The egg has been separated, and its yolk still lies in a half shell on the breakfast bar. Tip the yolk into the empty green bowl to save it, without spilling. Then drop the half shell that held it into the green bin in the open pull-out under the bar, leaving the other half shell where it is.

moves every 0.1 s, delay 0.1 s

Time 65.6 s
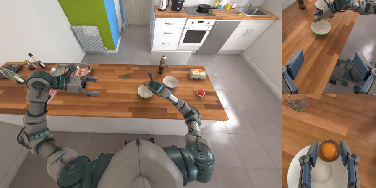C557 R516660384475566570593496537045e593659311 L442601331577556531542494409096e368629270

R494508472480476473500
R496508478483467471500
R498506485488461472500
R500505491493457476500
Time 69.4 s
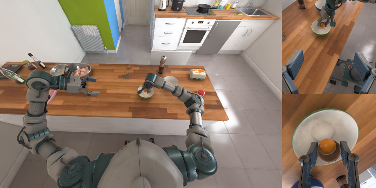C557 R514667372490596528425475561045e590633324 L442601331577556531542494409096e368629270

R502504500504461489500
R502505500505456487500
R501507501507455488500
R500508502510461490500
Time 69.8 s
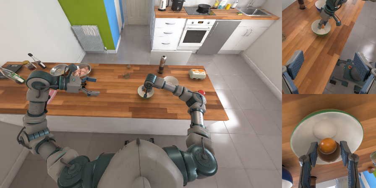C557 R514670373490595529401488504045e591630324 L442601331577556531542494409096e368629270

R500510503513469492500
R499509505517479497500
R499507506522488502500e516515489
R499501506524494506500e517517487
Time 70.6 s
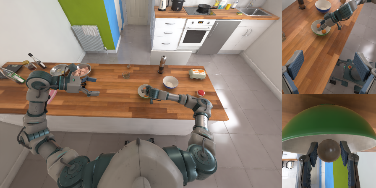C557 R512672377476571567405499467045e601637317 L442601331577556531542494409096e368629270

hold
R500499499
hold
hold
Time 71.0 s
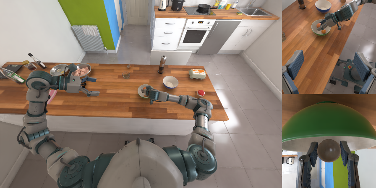C557 R512672377476568569405499467045e602638316 L442601331577556531542494409096e368629270

R501494499498502502500
R501487499495506505500
R502478499490512509500
R502470499485518514500
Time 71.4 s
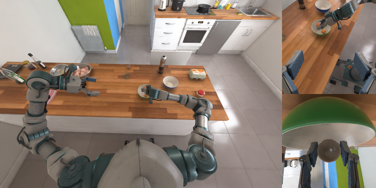C557 R512669377476571567404493473045e602637317 L442601331577556531542494409096e368629270

R502467499481525518500
R502469498479530519500
R502474498479533520500
R503479498481534520500
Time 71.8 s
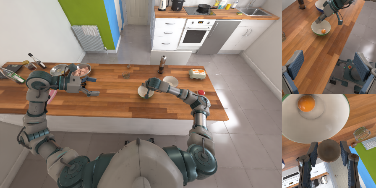C557 R513656377479582554408465517045e597634320 L442601331577556531542494409096e368629270

R504483499483536519500
R504486499484536518500
R504488498486537518500
R504489498488538519500
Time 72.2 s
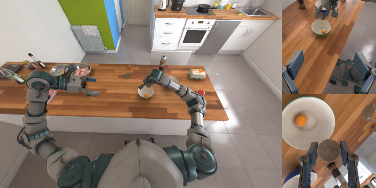C557 R514650376480588542443454569045e592633323 L442601331577556531542494409096e368629270

R504489498490538520500e493511500
R504490499492538521500e495514498
R504491499495537522500e500516495
R505490499497536524500e502517493
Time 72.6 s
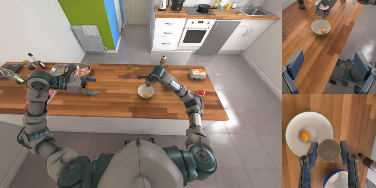C557 R516645376476587543512459590045e590639322 L442601331577556531542494409096e368629270

R505491498499535526500e504521490
R504492498500534528500e505525488
R504493499501530529500e505527486
R504493499502525528500e504527484
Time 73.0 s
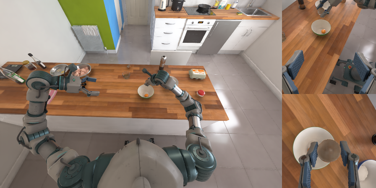C557 R517642376468577555562473574045e592646318 L442601331577556531542494409096e368628270

R503494499502519524500e502524485
R503496499502514519500
R502497499502509513500
R501497499501506508500
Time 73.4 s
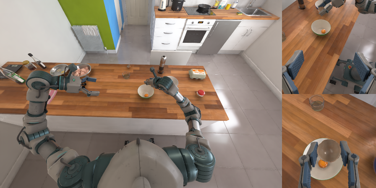C557 R518641376460563567585497553045e593658311 L442601331577556531542494409096e368629270

hold
hold
hold
hold
B500499500
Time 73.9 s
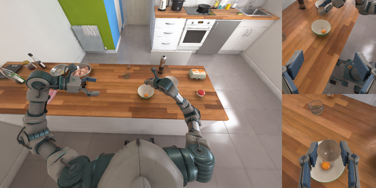C557 R518641376460562568586500551045e593659311 L442601331577556531542494409096e368629270

B499497500
B499495500
R503498498 B499494500
B499492500
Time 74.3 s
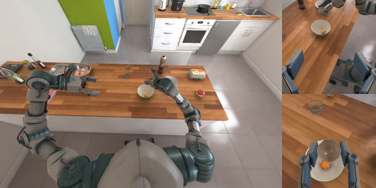C557 R518641376460562568586499551045e594659311 L442601331577556531542494409096e368629270

B498491500
B498491500
B498491500
B498490501
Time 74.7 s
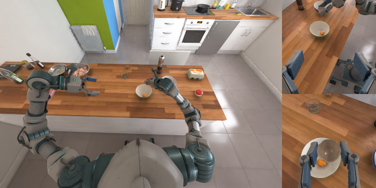C557 R518641376460562568586500551045e593659311 L442601331576556531542494409096e367629270

B498490501
B498490500
B498491500
B498491500
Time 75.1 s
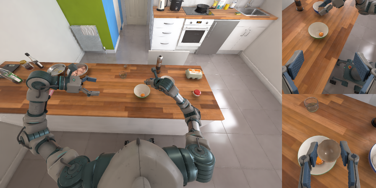C557 R518641376460562568586500551045e593659311 L442601331577556531542494409096e368629270

B499492500
B499493500
B499495500
B499496500
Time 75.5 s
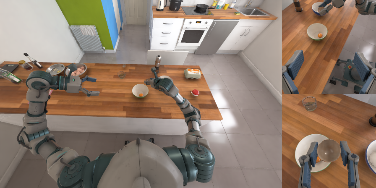C557 R518641376460562568586500551045e593659311 L442601331576556531542494409096e367629270

B499497500
hold
hold
B500498500
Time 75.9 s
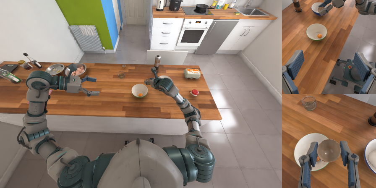C557 R518641376460562568586500551045e593659311 L442601331576556531542494409096e367629270

B500496500
B499494500
B499493500
B498492500
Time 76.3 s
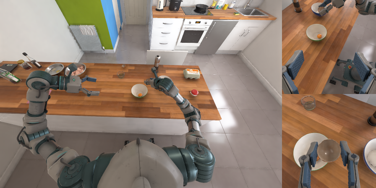C557 R518641376460562568586499551045e594659311 L442601331577556531542494409096e368629270

B498492500
B498491500
B498490500
B498490500
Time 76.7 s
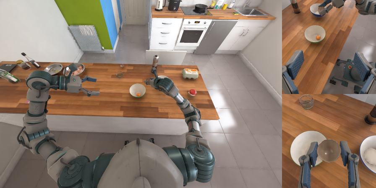C557 R518641376460562568586500551045e594659311 L442601331577556531542494409096e368629270

B498490501
B498490501
B498491500
B499492500
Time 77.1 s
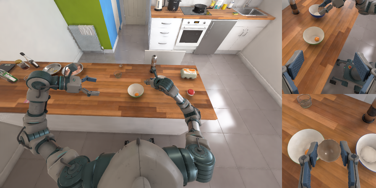C557 R518641376460562568586500551045e593659311 L442601331577556531542494409096e367629270

B499492500
B499493500
B498494500
B499496500
